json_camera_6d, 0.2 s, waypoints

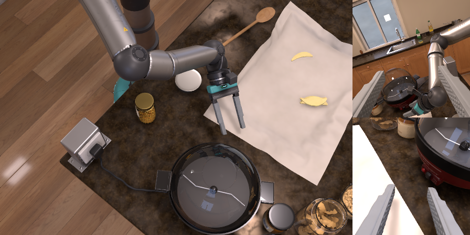R 167 29 1109, 28 94 19, -94 31 -15, 48. L 236 -390 921, -60 76 -26, -77 -44 47, 80. Camera 1101, -1 -41 -91
{"right": {"position": [0.167, 0.029, 1.109], "rotation": [0.201, 0.137, -0.970, -0.939, 0.308, -0.151], "gripper": 0.048}, "left": {"position": [0.236, -0.390, 0.921], "rotation": [-0.236, -0.481, -0.845, -0.766, -0.443, 0.466], "gripper": 0.080}}

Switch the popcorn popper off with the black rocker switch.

{"right": {"position": [0.164, 0.000, 1.096], "rotation": [0.199, 0.138, -0.970, -0.941, 0.304, -0.150], "gripper": 0.074}, "left": {"position": [0.236, -0.390, 0.921], "rotation": [-0.236, -0.480, -0.845, -0.766, -0.443, 0.466], "gripper": 0.080}}
